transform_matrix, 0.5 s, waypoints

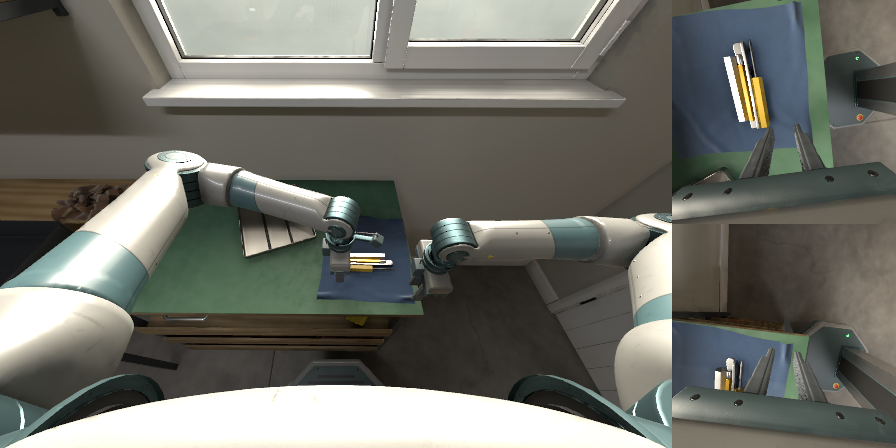R 376 -229 61, 0 0 -100, -100 3 0, 34. L 429 -12 68, 1 0 -100, -100 3 -1, 36. Base. Head 0 52. Camera 131 -1 688, 61 0 -79, 0 -100 0
right matrix: -0.030 -1.000 0.002 0.376 -1.000 0.030 0.001 -0.229 -0.001 -0.002 -1.000 0.061; gripper: 0.034
left matrix: -0.027 -1.000 0.008 0.429 -1.000 0.027 -0.004 -0.012 0.004 -0.008 -1.000 0.068; gripper: 0.036
base: 0.000 0.000 0.000
head: 0.001 0.908

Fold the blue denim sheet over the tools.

right matrix: -0.031 -1.000 0.003 0.374 -1.000 0.031 0.002 -0.218 -0.002 -0.003 -1.000 0.041; gripper: 0.031
left matrix: -0.028 -1.000 -0.002 0.386 -1.000 0.028 -0.003 0.034 0.003 0.002 -1.000 0.040; gripper: 0.032
head: 0.004 0.907
